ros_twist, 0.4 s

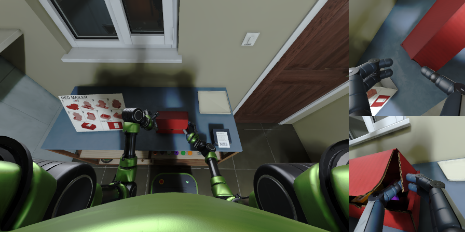R 506 -91 102, 96 26 -5, 26 -96 -12, 0, tips 0 -8 144, 12 6 144, -12 8 145. L 488 146 197, 63 -7 -78, -66 -58 -48, 53, tips 0 35 133, 12 -34 134, -12 -34 133. Base. Camera 98 1 911, 50 0 -87, 1 -100 0

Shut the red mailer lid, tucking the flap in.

right_twist: {linear: {x: 0.000, y: -0.001, z: 0.000}, angular: {x: 0.00, y: 0.00, z: 0.00}}
right_gripper: {position: 0.000}
right_thumb: {thumb_x: 0.000, thumb_y: 0.000, thumb_z: 0.000}
right_index: {index_x: 0.000, index_y: 0.000, index_z: 0.000}
right_middle: {middle_x: 0.000, middle_y: 0.000, middle_z: 0.000}
left_twist: {linear: {x: -0.002, y: -0.202, z: -0.042}, angular: {x: 0.28, y: 0.07, z: -0.37}}
left_gripper: {position: 0.053}
left_thumb: {thumb_x: 0.000, thumb_y: 0.000, thumb_z: 0.000}
left_index: {index_x: 0.000, index_y: 0.000, index_z: 0.000}
left_middle: {middle_x: 0.000, middle_y: 0.000, middle_z: 0.000}
cmd_vel: {linear: {x: 0.000, y: 0.000}, angular: {z: 0.000}}
